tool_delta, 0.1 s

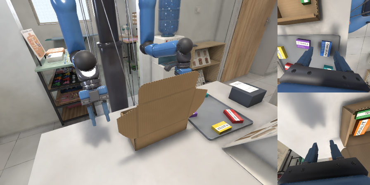R -161 333 377, 17 91 -39, 92 0 40, 40. L 212 361 628, 2 100 -7, -14 8 99, 69. Base. Camera 1234, -3 51 86, 100 5 0

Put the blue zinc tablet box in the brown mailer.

R500500500500500500500 L493507503499499494494 B500500500
